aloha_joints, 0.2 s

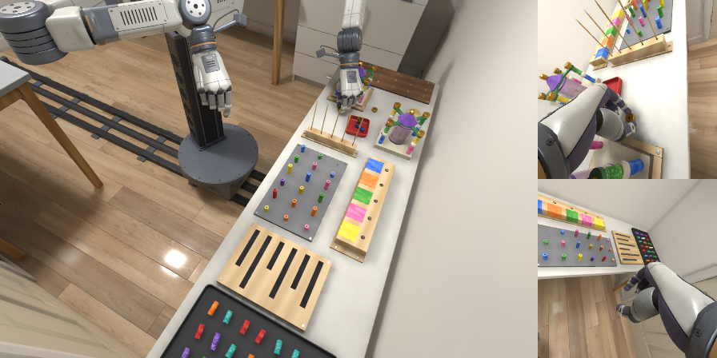R joints 97 54 -92 130 -121 91 -89, 485 -193 1010, 0 0 -100, 97 -26 0, 17, tips 15 24 125, 15 69 126, 6 43 74, -10 40 66, -22 39 60. L joints 91 62 -121 107 56 -27 37, 531 261 815, 0 0 -100, -87 49 0, 6, tips 15 -32 124, 15 -62 125, 6 -44 71, -10 -40 63, -21 -39 56. Torso joints 676. Base. Camera 1014 -471 1517, -44 38 -81, 61 79 4
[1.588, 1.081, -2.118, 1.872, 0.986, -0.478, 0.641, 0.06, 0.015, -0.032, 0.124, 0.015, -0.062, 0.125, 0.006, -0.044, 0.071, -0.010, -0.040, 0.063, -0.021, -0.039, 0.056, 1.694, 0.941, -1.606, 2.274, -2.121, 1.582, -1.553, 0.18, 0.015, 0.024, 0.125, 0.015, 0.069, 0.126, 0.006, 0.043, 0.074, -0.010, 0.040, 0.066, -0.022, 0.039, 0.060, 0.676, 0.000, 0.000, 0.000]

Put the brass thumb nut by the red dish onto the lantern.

[1.589, 1.081, -2.118, 1.872, 0.986, -0.478, 0.641, 0.00, 0.016, -0.048, 0.118, 0.018, -0.046, 0.119, 0.006, -0.043, 0.068, -0.010, -0.041, 0.060, -0.020, -0.041, 0.054, 1.694, 0.942, -1.606, 2.274, -2.120, 1.582, -1.553, 0.18, 0.015, 0.024, 0.125, 0.015, 0.069, 0.126, 0.006, 0.043, 0.074, -0.010, 0.041, 0.066, -0.021, 0.039, 0.059, 0.676, 0.000, 0.000, 0.000]
